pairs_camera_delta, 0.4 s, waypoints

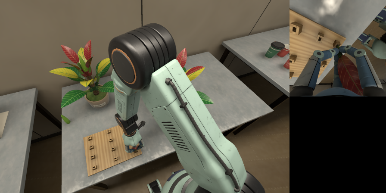R -54 276 726, 9 75 66, 37 59 -72, 5, tips 0 -5 145, 12 5 145, -12 5 146. Base. Head -20 53. Camera 811, 0 -60 -80

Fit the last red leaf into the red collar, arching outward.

position x=+11 y=-53 z=-49 rotation rx=+3.7 ry=+15.8 rz=+15.5 grip=-5 thumb thumb_x=+0 thumb_y=+5 thumb_z=-3 index index_x=-10 index_y=-4 index_z=-5 middle middle_x=+11 middle_y=-5 middle_z=-6 | base forward=+0 left=+0 turn_left=+0.0
